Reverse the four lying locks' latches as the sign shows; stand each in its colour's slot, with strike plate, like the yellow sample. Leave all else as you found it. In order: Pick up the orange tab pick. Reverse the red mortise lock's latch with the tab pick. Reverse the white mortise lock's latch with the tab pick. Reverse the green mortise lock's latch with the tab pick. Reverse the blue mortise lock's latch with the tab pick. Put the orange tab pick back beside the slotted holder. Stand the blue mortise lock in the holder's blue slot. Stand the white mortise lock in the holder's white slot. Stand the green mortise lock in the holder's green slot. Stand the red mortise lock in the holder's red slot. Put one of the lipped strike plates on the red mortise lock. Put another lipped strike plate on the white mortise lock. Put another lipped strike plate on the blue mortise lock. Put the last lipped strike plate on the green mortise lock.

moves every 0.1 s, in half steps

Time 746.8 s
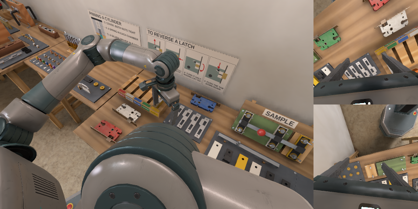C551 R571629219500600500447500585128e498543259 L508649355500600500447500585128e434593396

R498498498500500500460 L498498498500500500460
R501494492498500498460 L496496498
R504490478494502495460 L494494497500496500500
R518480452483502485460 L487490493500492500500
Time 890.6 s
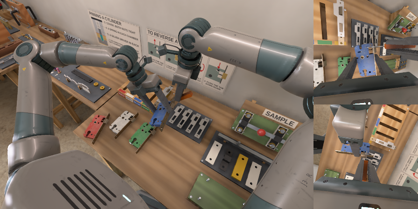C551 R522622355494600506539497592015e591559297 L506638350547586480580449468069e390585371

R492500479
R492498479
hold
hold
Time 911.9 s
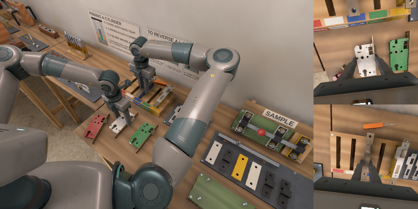C551 R483661402500600501582500443022e554584357 L457674361505600496582494443069e371585364

hold
R498498496500500500518 L500492498
R498496496 L500480498
R498490496 L498460498500498498500
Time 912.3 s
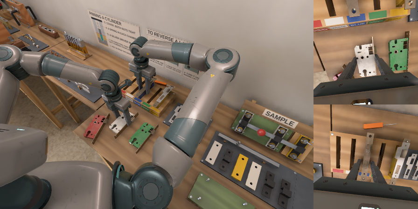C551 R483661402500600500582500443040e554584357 L457673361505600496582494443069e371585364

R498480496500500500504 L494438498500496496500
R496460496 L480422502501488488500
R489440491500496504500 L464416507500480480500
R472424478501488512500 L443418511499468466500
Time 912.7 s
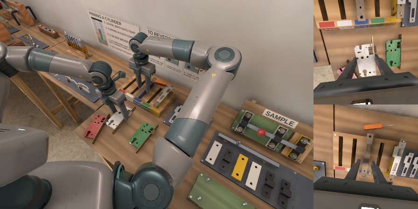C551 R482655401499600500583501444044e554582356 L454662362512599497585488449069e364580361

R451418460500480522500e512478481 L425424516496458456500
R425420438501468534500 L413430519494452448500
R403424420502460546500 L407432520489448445500
R390430407504452554500 L403432520485448443500e294558415
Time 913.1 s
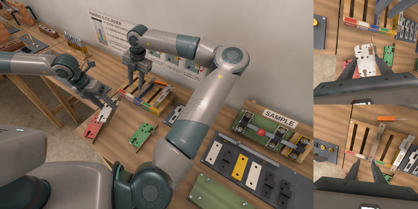C551 R472644394484599500588514456044e557580352 L443652365536593500589466469069e335583354

R384432401509450559500 L405432522483450441500e307564401
R379432398513450561500 L409436521481454443500e333570399
R379432398517452563500 L419442519482460449500
R381436399519454561500 L437454513485470461500
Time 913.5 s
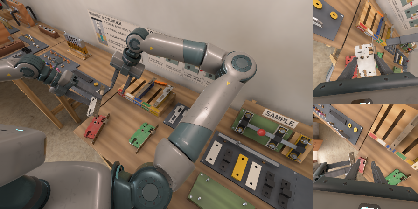C551 R451632377451587498586548485044e563584350 L427642369564577505577436499069e306593338

R388444407519458557500 L457466510488480473500
R401462424516468547500 L476480504
R417480443513476535500
R439498463508486523500
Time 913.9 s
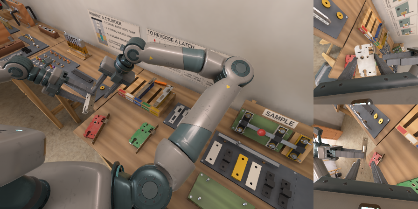C551 R436627366432573495573568505044e564589351 L423639370570571507571430507069e298598332

R460506477 L498496498500500498500
hold
R492504495 L500496498
hold
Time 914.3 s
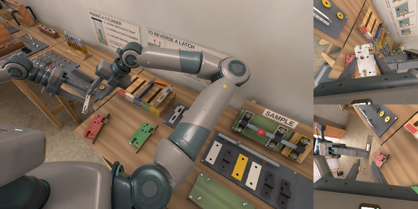C551 R432628364430571494570571507044e563591353 L423639370571571507570429507069e298598331

hold
hold
R500498498
hold
L502496496
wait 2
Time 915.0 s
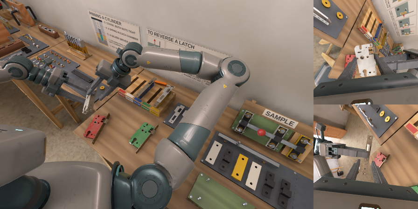C551 R432628364430571494570571507044e563591353 L423639370571571506570429507069e298598331

hold
hold
R492508497e492496505
R484518495
R473530494
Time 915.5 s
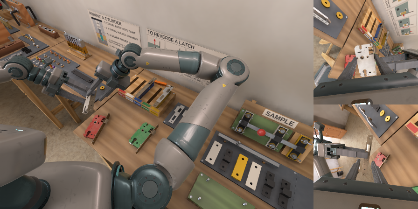C551 R431629364429571494570571507044e562591353 L423639370570571506570429507069e298598331

R465536495498500498500
R467536495
R474528496
R484516495500500500500
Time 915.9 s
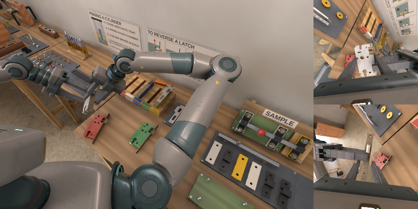C551 R426635363430571493571570506044e557591357 L423639370570571506570429507069e298598331

hold
hold
R500498498500500500460
R500498498500500500460
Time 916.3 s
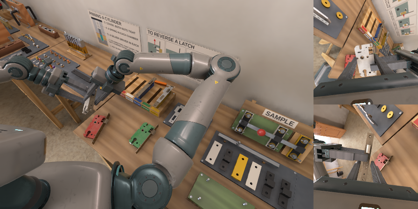C551 R426636363430571493571570506024e557592358 L423639370570571506570429507069e298598331

R500500498500500500461
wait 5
R502500498
hold
hold
L502496498500500500519
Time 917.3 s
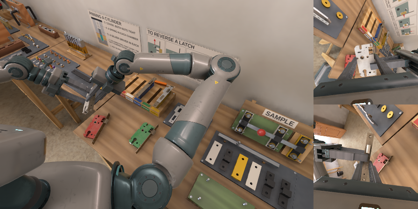C551 R426636363430571493571570506022e557592358 L423639370570571507570429507069e298598332

hold
hold
L500500496
R500494498502500502500 L498498496
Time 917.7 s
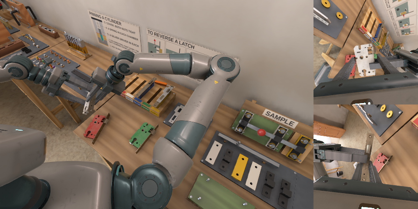C551 R426636363430571493571570506022e557592358 L423638370570571506570429507088e298598332

L494494497
R504496500 L488486495
R508496501500500500500 L478476496
R521496510498504496500 L469468494
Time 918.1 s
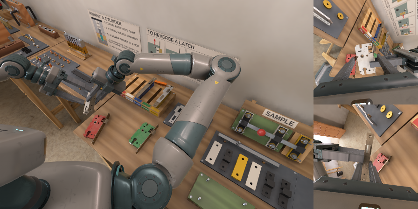C551 R426636363430571493571570506022e557592357 L421636369570571506570429507088e297598330

R538496525495510488500 L465462495
R560498549492518479500 L467464495
R582498575487528465500 L475472494
R598500596484536457500 L484482495
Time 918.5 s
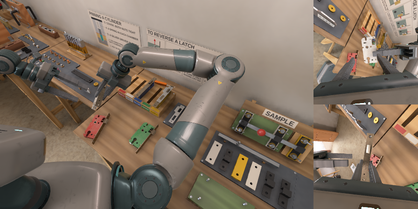C551 R436636372439579495580560495022e559590355 L416631369570571507570429507088e294597326

R608498612484542451500e481444494
R612498617486546449500 L502498496
R614494619490550447500 L513504493502502504500
R614494619494552448500 L533512483505506510500
